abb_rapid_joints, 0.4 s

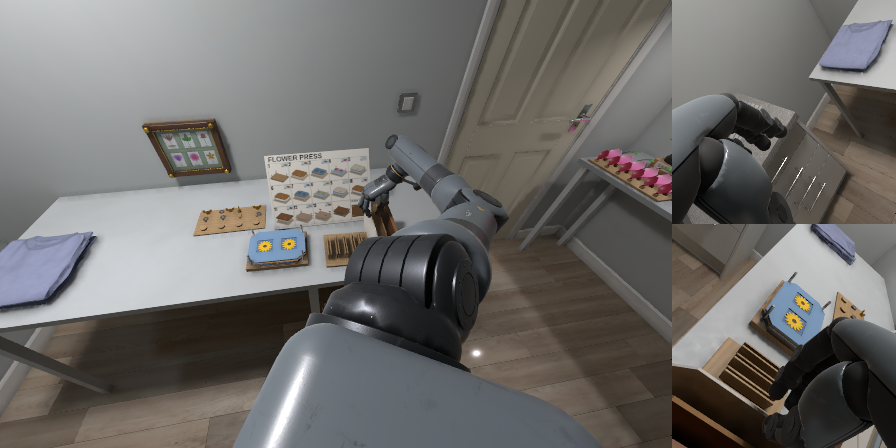R joints -34 60 43 63 104 -82 -85, 184 -732 189, -1 0 -100, 89 46 -1, 13, tips 17 33 124, 25 61 125, 6 62 125, -13 40 67. L joints 67 74 -29 132 78 -101 68, 497 162 577, 0 0 -100, -100 0 0, 96, tips 17 13 122, 29 -106 123, 6 -107 125, -18 -107 121. Torso joints 814. Base. Head -70 45. Camera 78 -76 772, 25 -67 -70, -94 -35 0
T_ROB_R: MoveAbsJ [-34.5,60.2,42.6,62.9,104.0,-81.6,-85.4], vmax, fine, tool0;
T_ROB_R: g_MoveTo 12.5;
T_ROB_R: Set_thumb [17.0,32.5,123.7];
T_ROB_R: Set_index [24.8,61.5,124.6];
T_ROB_R: Set_middle [5.6,61.6,124.8];
T_ROB_R: Set_ring [-13.1,40.1,66.7];
T_ROB_L: MoveAbsJ [67.4,73.5,-29.1,131.9,78.3,-100.8,67.5], vmax, fine, tool0;
T_ROB_L: g_MoveTo 96.0;
T_ROB_L: Set_thumb [16.9,12.7,121.9];
T_ROB_L: Set_index [29.1,-106.0,123.5];
T_ROB_L: Set_middle [5.6,-106.9,124.6];
T_ROB_L: Set_ring [-18.0,-107.0,121.0];
Set_torso [813.8];
Set_base [0.0,0.0,0.0];
Set_head [-69.7,44.5];

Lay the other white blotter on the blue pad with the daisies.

T_ROB_R: MoveAbsJ [-32.2,59.9,39.5,59.8,103.8,-80.1,-87.9], vmax, fine, tool0;
T_ROB_R: g_MoveTo 12.3;
T_ROB_R: Set_thumb [17.0,32.2,123.8];
T_ROB_R: Set_index [24.7,61.3,124.7];
T_ROB_R: Set_middle [5.6,62.1,124.2];
T_ROB_R: Set_ring [-13.1,39.9,67.2];
T_ROB_L: MoveAbsJ [67.5,73.5,-29.0,131.8,78.4,-100.9,67.5], vmax, fine, tool0;
Set_torso [813.0];
Set_base [-0.1,0.0,0.0];
Set_head [-69.6,44.5];
